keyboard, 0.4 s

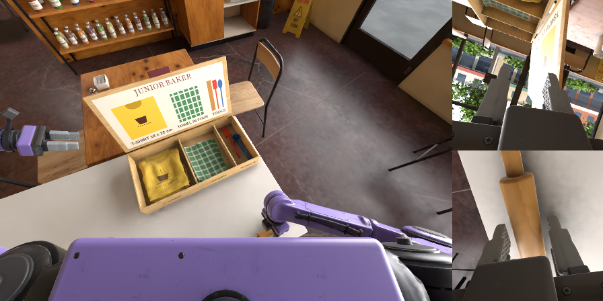R 182 753 74, 10 97 -22, -45 24 86, 46. L -525 510 330, 81 50 31, -44 17 88, 40. Base. Head 0 60. Camera 775, 0 87 50, 100 0 0

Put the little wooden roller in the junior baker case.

R> x13
